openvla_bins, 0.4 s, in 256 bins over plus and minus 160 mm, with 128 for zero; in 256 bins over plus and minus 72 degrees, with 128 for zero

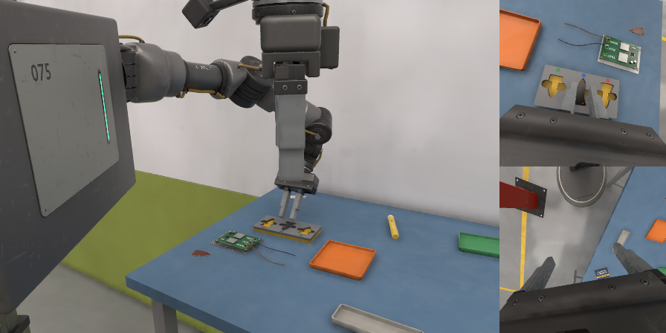R 38 -18 392, 3 96 29, 4 -29 96, 110. L 104 131 1077, -29 92 -28, -86 -12 50, 22. Base. Camera 488, -3 -96 -29

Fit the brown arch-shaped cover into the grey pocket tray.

128 128 128 128 128 128 255 127 106 121 127 128 128 143 128 128 128
